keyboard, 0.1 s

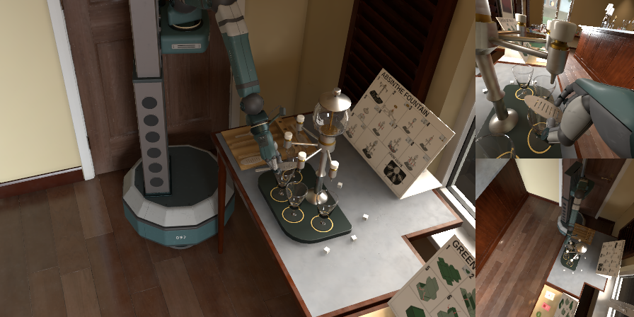R 188 1268 1347, 49 87 -4, -10 1 -100, 17, tips 16 24 107, 18 68 108, 6 45 63. Base. Camera 1415, 2 67 74, 100 -4 0

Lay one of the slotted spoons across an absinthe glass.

> f1 x15 index -1 1 0 middle 0 0 1
